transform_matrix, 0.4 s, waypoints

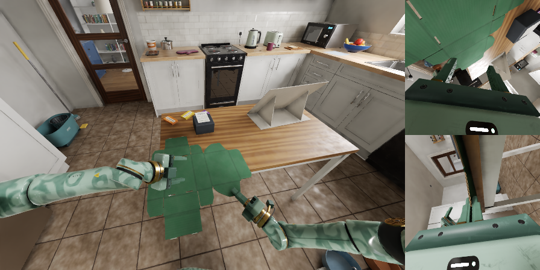R 435 -105 7, 69 73 0, 0 -1 -100, 2. L 444 116 136, 56 -50 -67, 76 0 64, 70. Base. Camera 157 8 596, 73 7 -68, 10 -100 0
right matrix: 0.726 0.001 0.687 0.435 -0.687 -0.005 0.726 -0.105 0.004 -1.000 -0.003 0.007; gripper: 0.002
left matrix: 0.323 0.765 0.557 0.444 0.868 -0.004 -0.497 0.116 -0.378 0.644 -0.665 0.136; gripper: 0.070
base: 0.000 0.000 0.000

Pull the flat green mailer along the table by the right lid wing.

right matrix: 0.727 0.001 0.686 0.486 -0.686 -0.005 0.727 -0.075 0.004 -1.000 -0.003 0.007; gripper: 0.000
